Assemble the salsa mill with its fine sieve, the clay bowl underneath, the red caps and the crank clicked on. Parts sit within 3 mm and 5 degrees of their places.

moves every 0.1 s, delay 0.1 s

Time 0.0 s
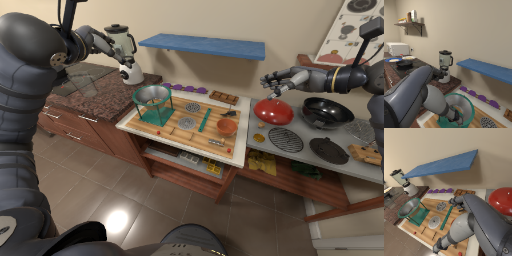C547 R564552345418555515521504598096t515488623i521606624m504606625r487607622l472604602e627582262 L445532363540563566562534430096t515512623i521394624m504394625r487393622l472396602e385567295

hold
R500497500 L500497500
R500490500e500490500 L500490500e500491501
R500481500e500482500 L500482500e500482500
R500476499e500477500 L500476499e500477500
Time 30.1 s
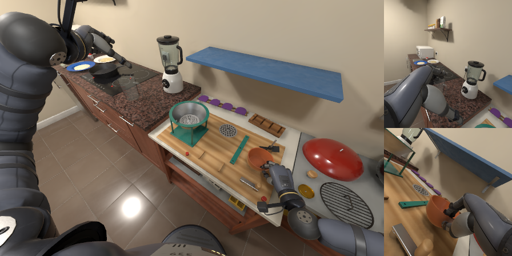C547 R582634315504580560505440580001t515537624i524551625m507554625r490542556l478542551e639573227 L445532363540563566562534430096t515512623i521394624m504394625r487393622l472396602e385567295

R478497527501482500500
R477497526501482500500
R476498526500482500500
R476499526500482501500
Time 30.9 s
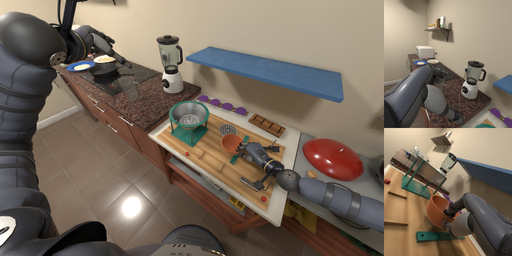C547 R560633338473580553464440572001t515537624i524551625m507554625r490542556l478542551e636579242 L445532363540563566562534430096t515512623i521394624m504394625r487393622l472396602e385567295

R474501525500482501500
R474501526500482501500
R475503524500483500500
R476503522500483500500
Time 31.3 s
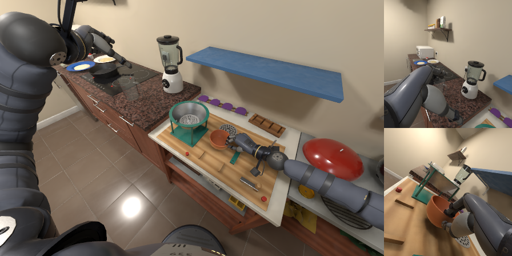C547 R549634348460580544446440559001t515537624i524552626m507554625r490543556l478542551e629587252 L445532363540563566562534430096t515512623i521394624m504394625r487393622l472396602e385567295

R479503518500486500500
R484502513500490501500e481516516
R492500507501494501500
hold
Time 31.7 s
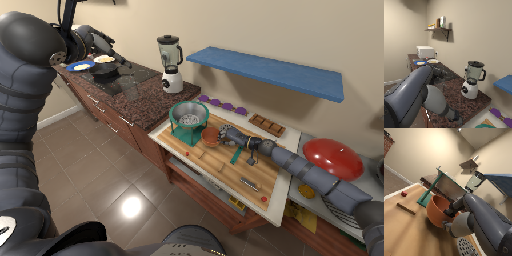C547 R540636355452580536436440549001t515537624i524552626m507553625r490543556l478542551e620595261 L445532363540563566562534430096t515512623i521394624m504394625r487393622l472396602e385566294

R500498500
hold
hold
R495501505498501499500
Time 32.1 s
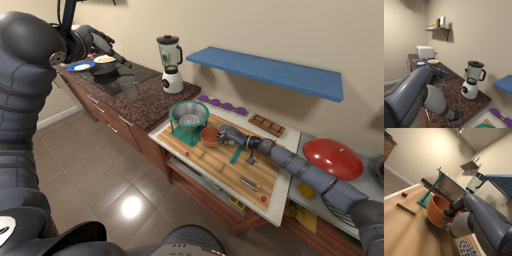C547 R540636356452580536436440548001t515537624i524552626m507553625r490543556l478542551e619596262 L445532363540563566562534430096t515512623i521394624m504394625r487393622l472396602e385567295

R489503511496500499500
R484504515496500499500t503516494m499491495
R480504517497500499500
R479502517
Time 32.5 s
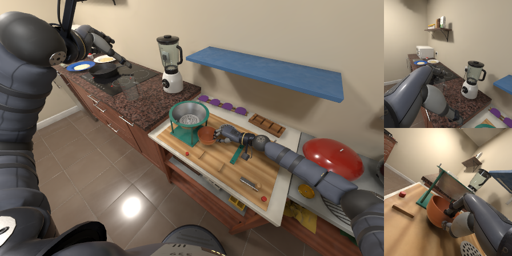C547 R535637360453582532435443551001t515537624i524552626m507553625r490543556l478542551e616595268 L445532363540563566562534430096t515512623i521394624m504394625r487393622l472396602e385566295

R480501516
R481501514500500500500
R481500515
R481501514
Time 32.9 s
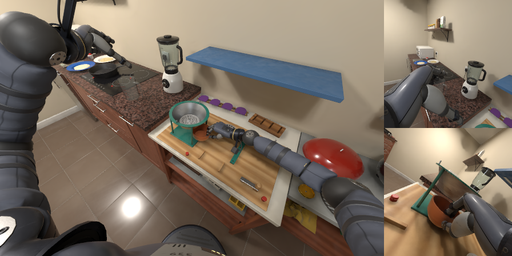C547 R526638367453583531435444551001t515537624i524552626m507553625r490543556l478542551e608595276 L445532363540563566562534430096t515512623i521394624m504394625r487393622l472396602e385567295

R483502513
R489505508
R495507503
R499505500
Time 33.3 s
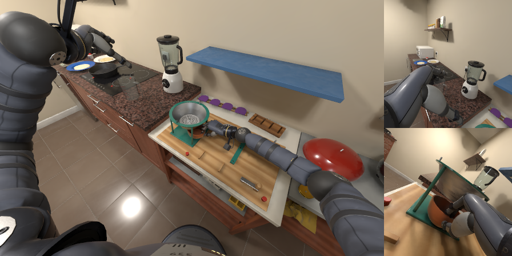C547 R520640372453583531435444551001t515537624i524552626m507553625r490543556l478542551e601596281 L445532363540563566562534430096t515512623i521394624m504394625r487393622l472396602e385566295

hold
hold
R500501500
Rt501505498i500503500m500501499
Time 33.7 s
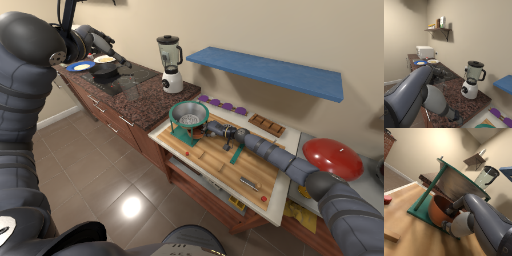C547 R520641372453583531435444551000t515537624i524552626m507553625r490543556l478542551e600597281 L445532363540563566562534430096t515512623i521394624m504394625r487393622l472396602e385567295

Rt499490501m501504500
Rt499486502i499504501
Rt499486502i499504501m502503500
Rt498487500m501504499
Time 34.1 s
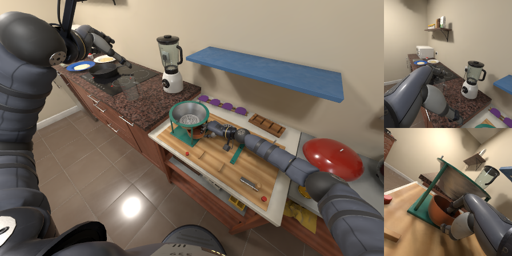C547 R520641372453583531435444551015t515527625i523557626m508557625r490543556l478542551e600597281 L445532363540563566562534430096t515512623i521394624m504394625r487393622l472396602e385567295

Rt498488500i499504500m499504500
Rt498488499i499504500m499504499
Ri499504500m499504500
Ri498504500m499505500
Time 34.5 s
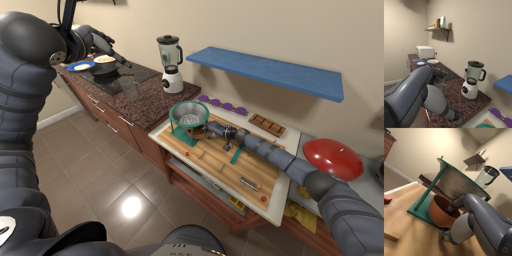C547 R520641372453583531435444551034t513513625i522561627m508562624r490543556l478542551e600597281 L445532363540563566562534430096t515512623i521394624m504394625r487393622l472396602e385567295

Rt499499500i499504500m499505501
Rt500501500i499503500m499506501
Rt500501500i500503500m498506501
Ri500503500m498505501
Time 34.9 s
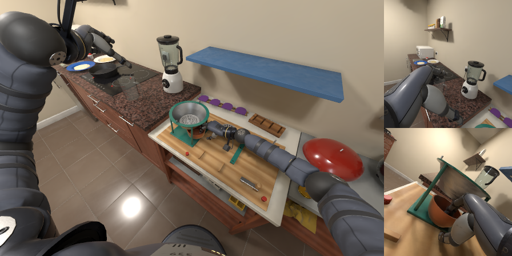C547 R520641372453583531435444551042t512511624i521566627m507569625r490543556l478542551e600597281 L445532363540563566562534430096t515512623i521394624m504394625r487393622l472396602e385566295

Ri500503500m498505501
R503494498i500503500m499505500
R507487496i500503500m499505500
R513485492i500503500m500505500
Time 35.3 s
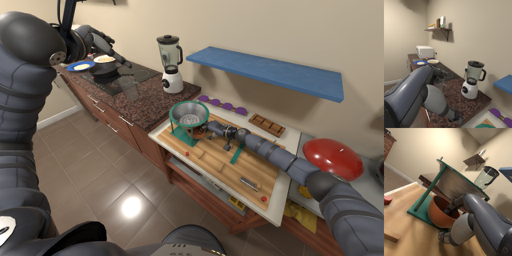C547 R521639371453583531435444551046t512511624i521570627m504575625r490543556l478542551e601596281 L445532363540563566562534430096t515512623i521394624m504394625r487393622l472396602e385567295

R517488487499500500500i500503499m500505500
R516494489497504502500i500503499m500505500
R511499494494510506500i500503499
R505503498492513508500i500505500m500502500
